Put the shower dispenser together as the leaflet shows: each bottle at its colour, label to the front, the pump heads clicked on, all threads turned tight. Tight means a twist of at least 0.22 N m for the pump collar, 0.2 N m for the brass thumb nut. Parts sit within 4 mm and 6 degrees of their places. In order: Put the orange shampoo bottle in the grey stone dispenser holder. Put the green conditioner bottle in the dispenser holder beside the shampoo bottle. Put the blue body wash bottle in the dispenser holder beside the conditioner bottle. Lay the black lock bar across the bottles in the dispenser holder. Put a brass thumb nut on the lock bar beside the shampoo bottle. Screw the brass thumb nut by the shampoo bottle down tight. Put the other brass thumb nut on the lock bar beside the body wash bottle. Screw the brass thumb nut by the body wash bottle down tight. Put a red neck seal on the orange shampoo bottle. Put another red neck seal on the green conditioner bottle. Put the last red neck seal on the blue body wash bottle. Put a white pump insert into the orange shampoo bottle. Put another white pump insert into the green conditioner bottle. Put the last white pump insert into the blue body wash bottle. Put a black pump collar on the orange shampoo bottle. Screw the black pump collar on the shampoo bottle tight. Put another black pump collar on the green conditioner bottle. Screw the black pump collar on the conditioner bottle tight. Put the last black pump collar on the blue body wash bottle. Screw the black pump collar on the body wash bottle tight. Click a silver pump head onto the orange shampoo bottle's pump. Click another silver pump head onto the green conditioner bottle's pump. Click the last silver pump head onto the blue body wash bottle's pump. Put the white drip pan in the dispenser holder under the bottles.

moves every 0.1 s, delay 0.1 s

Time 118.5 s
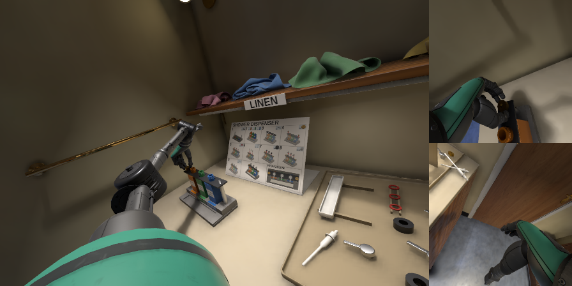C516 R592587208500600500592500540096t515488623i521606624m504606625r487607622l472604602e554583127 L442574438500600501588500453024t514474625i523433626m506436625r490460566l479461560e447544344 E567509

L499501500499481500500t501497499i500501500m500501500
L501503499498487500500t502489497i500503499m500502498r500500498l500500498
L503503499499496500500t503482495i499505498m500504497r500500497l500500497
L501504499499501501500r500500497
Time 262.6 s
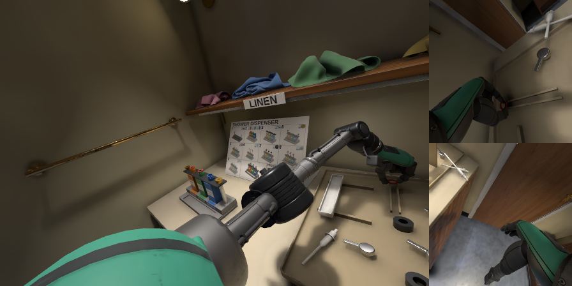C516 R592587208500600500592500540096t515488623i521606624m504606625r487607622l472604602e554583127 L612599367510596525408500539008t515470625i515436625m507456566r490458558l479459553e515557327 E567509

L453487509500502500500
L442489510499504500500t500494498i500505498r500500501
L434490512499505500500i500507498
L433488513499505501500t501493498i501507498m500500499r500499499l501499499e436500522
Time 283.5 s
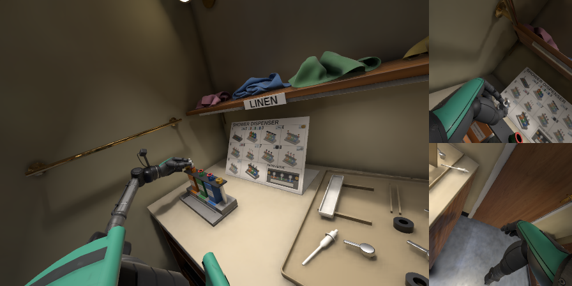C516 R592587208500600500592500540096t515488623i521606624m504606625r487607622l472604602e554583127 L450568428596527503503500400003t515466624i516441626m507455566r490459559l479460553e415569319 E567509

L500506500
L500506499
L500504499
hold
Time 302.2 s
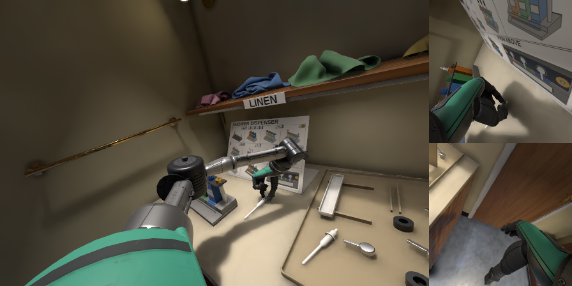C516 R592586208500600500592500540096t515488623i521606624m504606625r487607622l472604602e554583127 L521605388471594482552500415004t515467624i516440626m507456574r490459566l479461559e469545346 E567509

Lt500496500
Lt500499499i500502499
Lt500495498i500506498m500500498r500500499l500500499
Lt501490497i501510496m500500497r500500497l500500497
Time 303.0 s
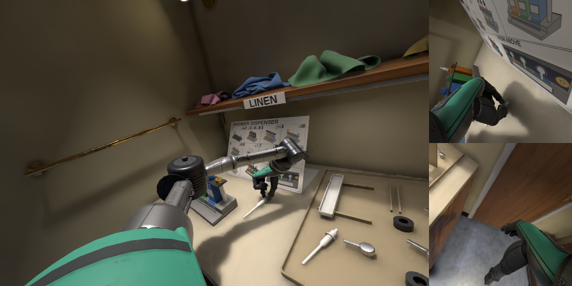C516 R592586208500600500592500540096t515488623i521606624m504606625r487607622l472604602e554583127 L521605388471594482552500415001t515466624i516443625m507456570r490460561l479460555e469545346 E567509

Lm500500497r500500497l500500498
hold
Lm500500497r500499497l500500498
L499492500501500499500
L498479499502501498500m500500497r500499498
L493463497504503493500t502489497m500500497r500499498l500499499
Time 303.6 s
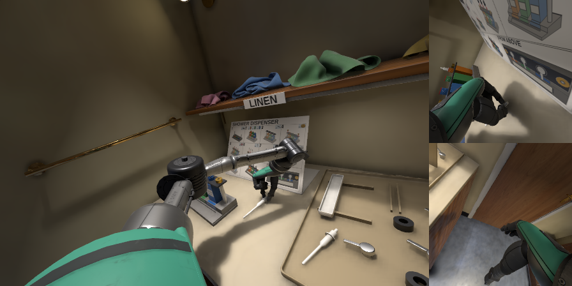C516 R592586208500600500592500540096t515488623i521606624m504606625r487607622l472604602e554583127 L521603388471594483552501415001t515466624i516443625m507456566r490459558l479460552e467544346 E567509

L484449494507505487500
L475441491511508480500
L469440489513510475500
L466442488513511471500m500499500r499499499l500499499e424512473
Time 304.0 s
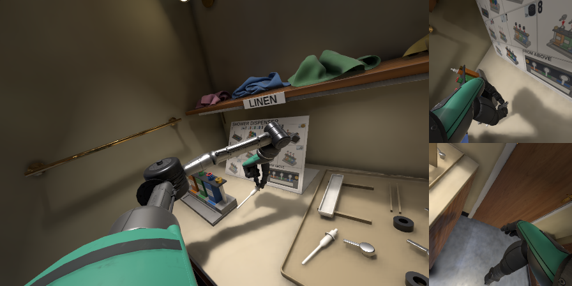C516 R592586208500600500592500540096t515488623i521606624m504606625r487607622l472604602e554583127 L515583386491600496544501410001t516466624i516443625m507456563r490458556l478459551e444543343 E567509

L465443487512512469500e426523464
L464445487511512467500e433532456
L464447488510512466500e445540451
L462449490509512466500e458545450
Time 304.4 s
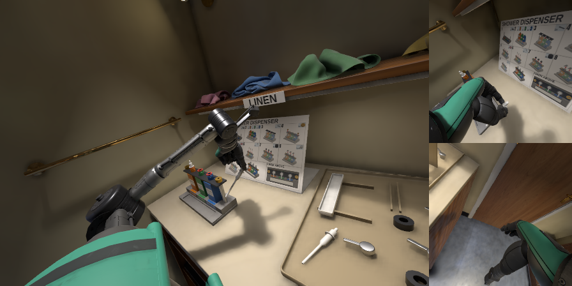C516 R592586208500600500592500540096t515488623i521606624m504606625r487607622l472604602e554583127 L502560381535593511529500404002t516466624i516443625m507455563r490457556l478458550e417555326 E567509

L461449493508513466500e474547455
L458451498506513467500e489545465
L455453505504512468500e501538478
L454462516503510472500e507526491
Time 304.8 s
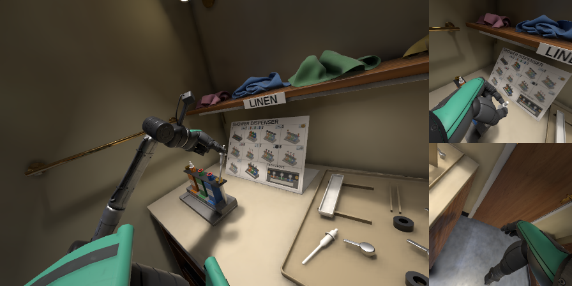C516 R592586208500600500592500540096t515488623i521606624m504606625r487607622l472604602e554583127 L488539379575566510512501401002t516466624i516443625m507455563r490457556l478458550e411572312 E567509

L455474527502508478500
L459491539500505485500e501500502
L465505548500502492500
L470516552
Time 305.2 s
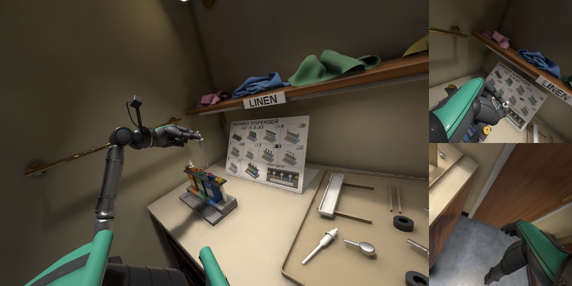C516 R592586208500600500592500540096t515488623i521606624m504606625r487607622l472604602e554583127 L471530391590543502503500400002t516466624i516443625m507455563r490457556l478458550e412574312 E567509

L474520551
L480517544
L488511532
L494505519
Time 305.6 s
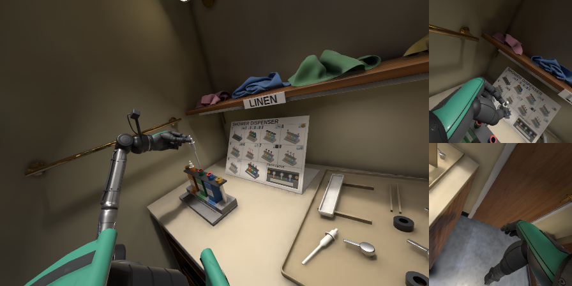C516 R592586208500600500592500540096t515488623i521606624m504606625r487607622l472604602e554583127 L461537410591541502502500400002t516466624i516443625m507455563r490457556l478458550e414570318 E567509

L498502509
hold
L501500500
hold
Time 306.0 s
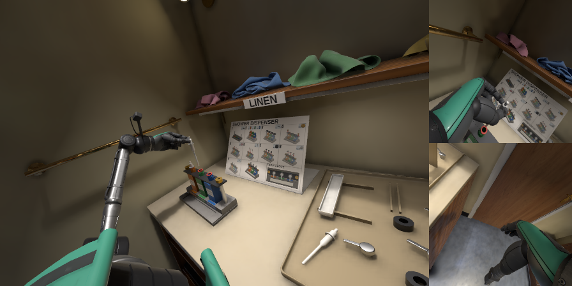C516 R592586208500600500592500540096t515488623i521606624m504606625r487607622l472604602e554583127 L460538413591542503503500400002t516466624i516443625m507455563r490457556l478458550e415569319 E567509

hold
hold
L501510499501500502500
L501520499501500503500
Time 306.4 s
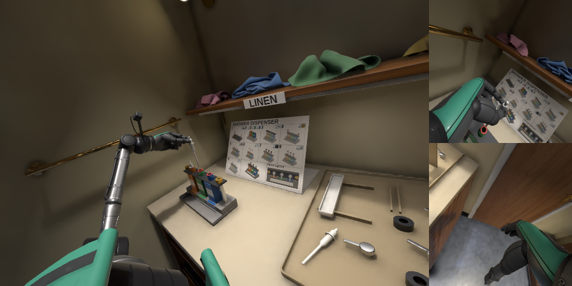C516 R592586208500600500592500540096t515488623i521606624m504606625r487607622l472604602e554583127 L461540413590544503503501400002t516466624i516443625m507455563r490457556l478458550e415569319 E567509

L501528499
L501528500e494508488
L500529500
L499528500
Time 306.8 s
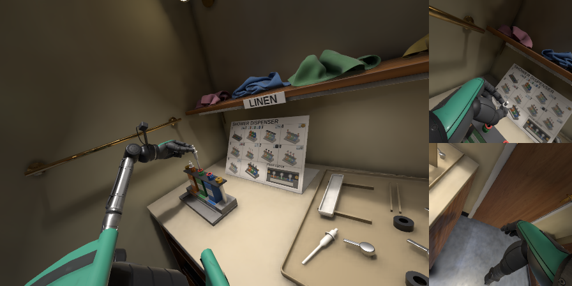C516 R592586208500600500592500540096t515488623i521606624m504606625r487607622l472604602e554583127 L461550413589545503503501400002t516466624i516443625m507455563r490457556l478458550e412573314 E567509

L499525500
L500521500
L500512500
hold
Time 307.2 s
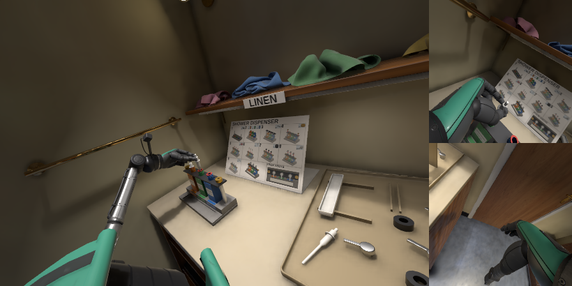C516 R592586208500600500592500540096t515488623i521606624m504606625r487607622l472604602e554583127 L461559413590544503503501400002t516466624i516443625m507455563r490457556l478458550e412576311 E567509

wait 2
L499500500
L499501500
L498503501
L499504501
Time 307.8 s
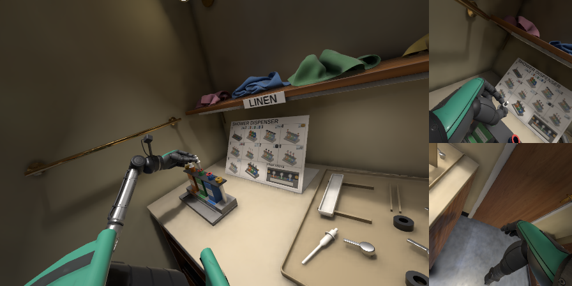C516 R592586208500600500592500540096t515488623i521606624m504606625r487607622l472604602e554583127 L460559413589545503503501400002t516466624i516443625m507455563r490457556l478458550e412576311 E567509

L500505500
L500506500
L500506500
L500506500e497498497
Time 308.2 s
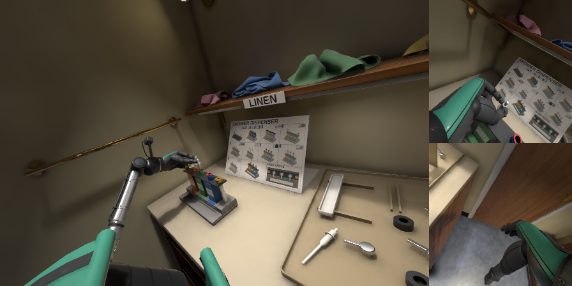C516 R592586208500600500592500540096t515488623i521606624m504606625r487607622l472604602e554583127 L460562413590544503503501400002t516466624i516443625m507455563r490457556l478458550e412577311 E567509

L500506499e496498496
L499506499e497498497
L500506500e499500498
L500506500e498499498
